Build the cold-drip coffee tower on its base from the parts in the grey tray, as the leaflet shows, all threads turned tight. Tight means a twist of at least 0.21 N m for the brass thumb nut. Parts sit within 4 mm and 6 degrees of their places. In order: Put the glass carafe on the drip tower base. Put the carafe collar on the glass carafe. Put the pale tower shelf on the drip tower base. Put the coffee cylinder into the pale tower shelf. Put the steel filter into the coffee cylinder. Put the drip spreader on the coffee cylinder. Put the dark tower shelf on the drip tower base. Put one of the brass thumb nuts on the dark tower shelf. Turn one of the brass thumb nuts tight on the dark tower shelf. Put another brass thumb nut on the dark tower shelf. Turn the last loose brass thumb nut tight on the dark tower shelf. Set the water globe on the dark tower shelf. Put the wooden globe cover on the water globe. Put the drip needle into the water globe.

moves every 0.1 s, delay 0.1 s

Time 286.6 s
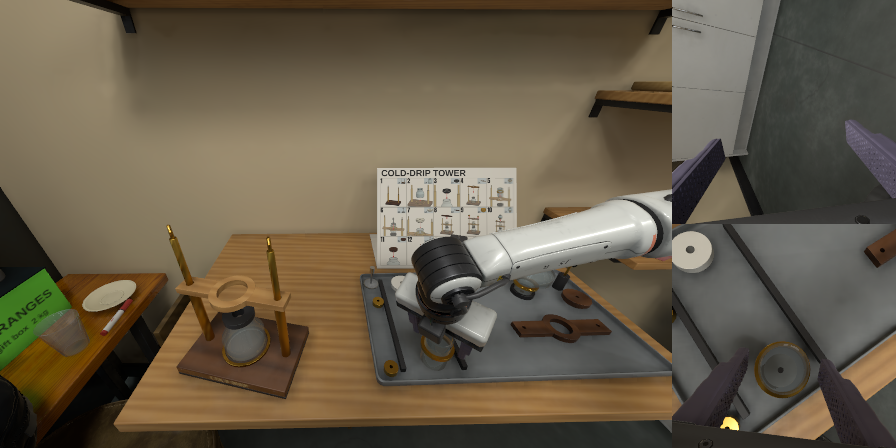C530 R550610330527591532577500436074e605531308 L549697142585551517459582460128e469593142 E476530

R500500500500500500460
hold
R500500500500500500460
R500500500500500500490
R500500500500500500490
R500500500500500500490
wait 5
R500487500
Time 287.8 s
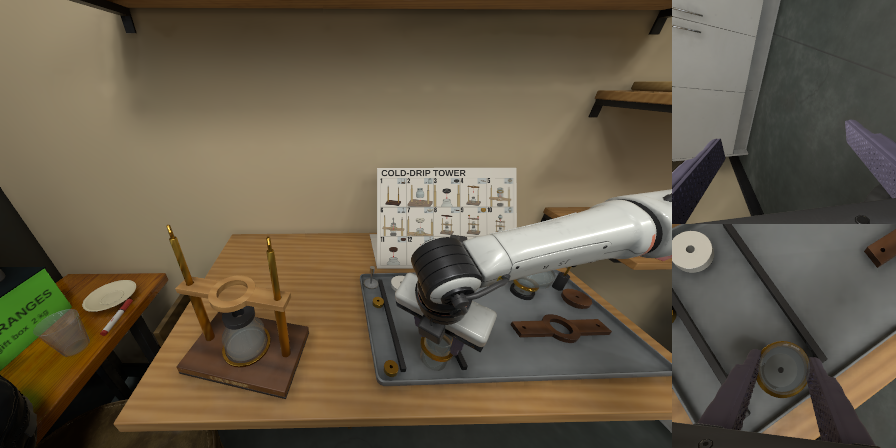C530 R550610330527591532576500436049e605531308 L549697142585551517459582460128e469593142 E476530

R498474501
R488470505500498500500
R477472509500496500500
R466473515500492499500
R458473519500488500500
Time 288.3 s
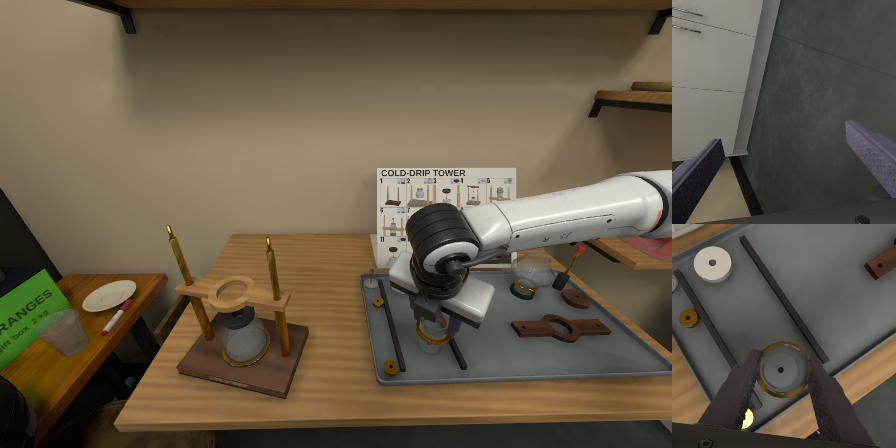C530 R545599332526591533578500438049e602526309 L549697142585551517459582460128e469593142 E476530

R453473520500485500500
R453474519500484501500
R452475518501484501500e470483507
R452475517501483501500e469483505
R451474515501483500500
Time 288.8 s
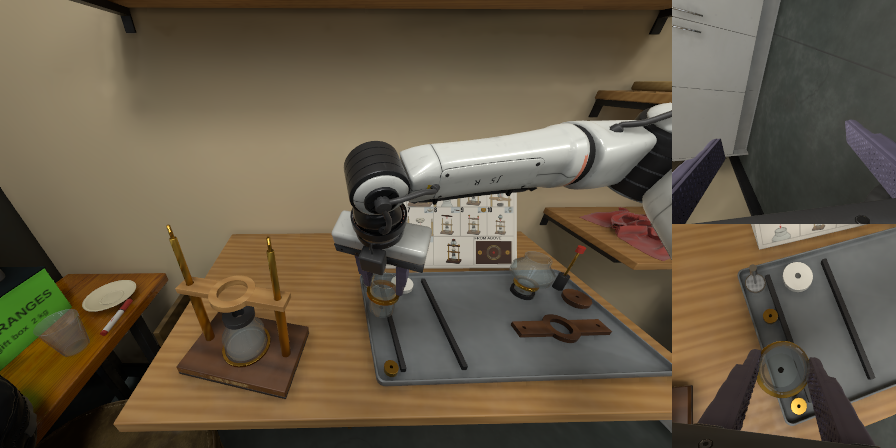C530 R521584342517591538592499461049e584517316 L549697143585550517459582460128e469593142 E476530

R450475513500483501500
R449477510500482501500
R449477507500481501500
R448478502501480501500
R446480498501480501500
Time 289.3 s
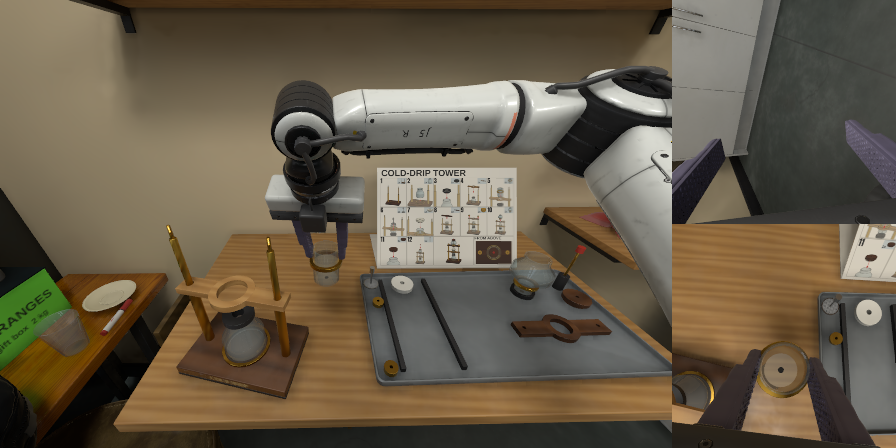C530 R493571348503591541600499493049e566511318 L549697142585550517459582460128e469593142 E476530

R446483492501479500500
R447485485500479500500e468494495
R450489478500478501500e472494494
R454493474501478501500
R466500477500481501500
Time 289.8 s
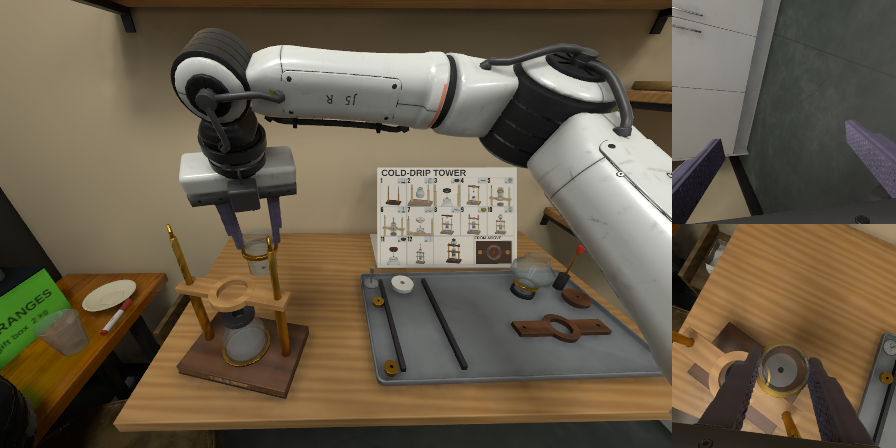C530 R464562342487591539594499533049e548508316 L550697143585550517459582460128e469592142 E476530

R479505484500486501500
R491504492500492501500
R498502497
hold
hold
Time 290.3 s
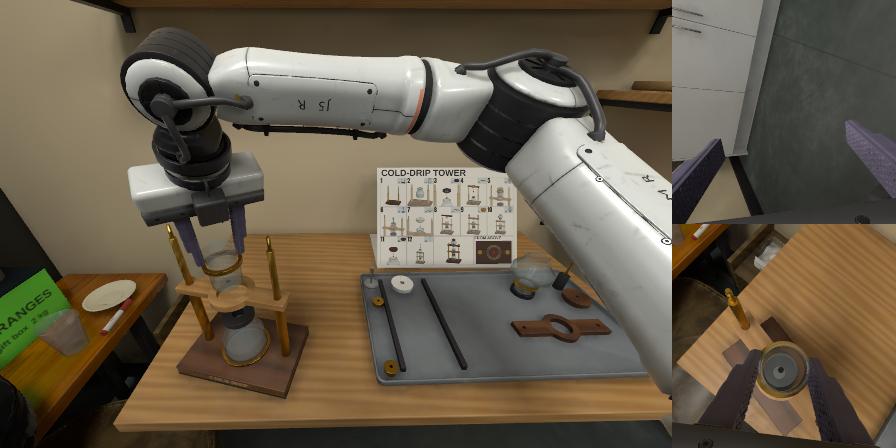C530 R454563334478591536585500553049e543509316 L549697142585551517459582460128e469592142 E476530

hold
hold
R501500500
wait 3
R501505500
R502511500
R502514500
